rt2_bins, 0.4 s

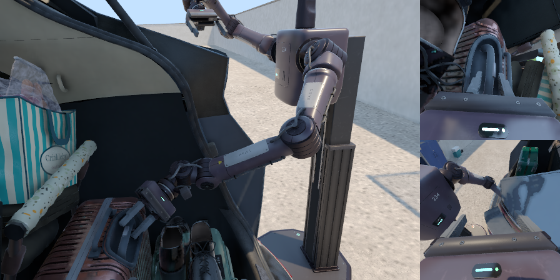R 408 -20 1372, -30 76 -58, 93 38 1, 110. L 678 492 912, 66 67 -35, 47 -1 88, 37. Camera 510 1113 1375, -7 -93 -35, -100 9 -3

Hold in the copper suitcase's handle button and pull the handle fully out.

0 128 128 128 128 128 128 0 130 128 127 128 128 128 255
